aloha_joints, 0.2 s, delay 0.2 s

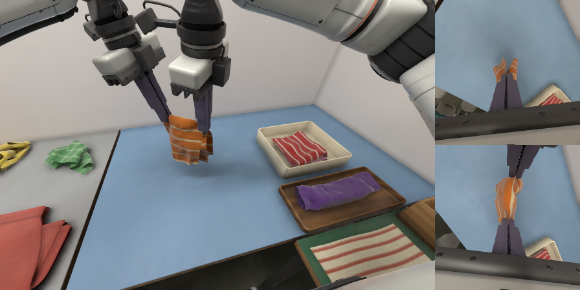R joints 113 24 -84 95 102 -100 20, 460 -72 220, 19 0 -98, 78 -60 16, 2. L joints 109 14 -85 66 -71 94 107, 530 17 219, 3 -22 -97, 78 -61 16, 2. Torso joints 221. Base. Head -15 42. Camera 151 -22 437, 72 -19 -67, -26 -97 0
[1.900, 0.244, -1.488, 1.148, -1.234, 1.645, 1.865, 0.02, 1.964, 0.415, -1.458, 1.663, 1.772, -1.746, 0.353, 0.02, 0.221, 0.000, 0.000, 0.000, -0.263, 0.732]

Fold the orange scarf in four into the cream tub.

[1.916, 0.281, -1.504, 1.207, -1.286, 1.549, 2.069, 0.00, 1.944, 0.421, -1.458, 1.573, 1.678, -1.733, 0.013, 0.03, 0.221, 0.000, 0.000, 0.000, -0.264, 0.732]
